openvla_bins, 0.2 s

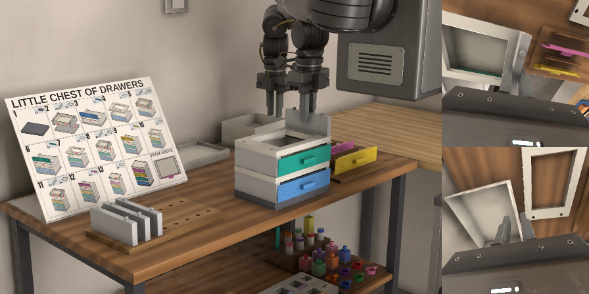R 166 -107 2066, 1 96 28, 75 18 -64, 21. L 220 -78 1698, 1 96 28, 73 -20 66, 13. Camera 1361, 0 -96 -28

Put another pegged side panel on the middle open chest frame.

128 128 128 128 128 128 48 128 128 128 128 128 128 65
